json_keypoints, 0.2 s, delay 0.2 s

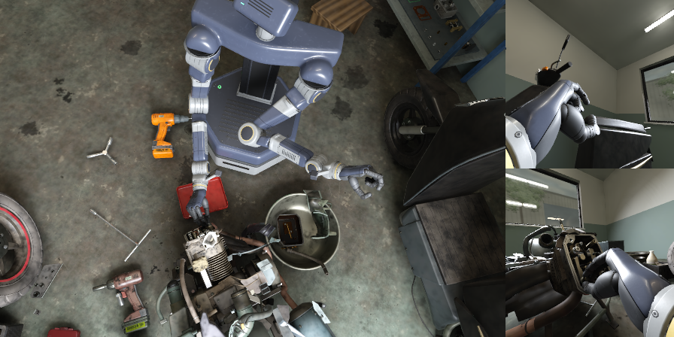R 603 -47 285, 70 58 -43, 69 -36 63, 6, tips 14 37 124, 23 57 125, 6 58 125, -10 40 59, -21 39 53. L 453 484 677, 66 75 4, 41 -32 -86, 12, tips 18 -28 106, 17 -66 108, 6 -43 74, -10 -40 66, -22 -39 60. Base. Camera 881 62 1641, -38 1 -92, -24 97 11
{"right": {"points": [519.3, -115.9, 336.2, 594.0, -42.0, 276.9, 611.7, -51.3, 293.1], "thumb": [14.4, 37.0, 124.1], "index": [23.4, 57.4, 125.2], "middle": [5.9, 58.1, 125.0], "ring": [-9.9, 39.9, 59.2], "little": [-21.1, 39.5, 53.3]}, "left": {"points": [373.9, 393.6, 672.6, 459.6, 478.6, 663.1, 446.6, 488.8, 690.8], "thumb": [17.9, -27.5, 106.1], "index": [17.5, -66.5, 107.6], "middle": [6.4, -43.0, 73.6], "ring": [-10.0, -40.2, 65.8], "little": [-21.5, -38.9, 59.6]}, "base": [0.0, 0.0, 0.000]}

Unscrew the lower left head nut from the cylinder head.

{"right": {"points": [519.8, -116.5, 336.3, 598.5, -47.2, 277.0, 609.4, -48.2, 293.7], "thumb": [17.1, 50.9, 119.6], "index": [22.4, 50.6, 122.6], "middle": [5.5, 52.2, 122.3], "ring": [-9.9, 41.4, 56.3], "little": [-21.4, 41.0, 51.1]}, "left": {"points": [373.9, 393.5, 672.7, 459.7, 478.4, 662.9, 446.4, 488.7, 691.1], "thumb": [17.8, -27.5, 106.0], "index": [17.4, -66.6, 107.6], "middle": [6.4, -43.9, 73.0], "ring": [-10.0, -40.1, 65.8], "little": [-21.6, -39.0, 60.0]}}
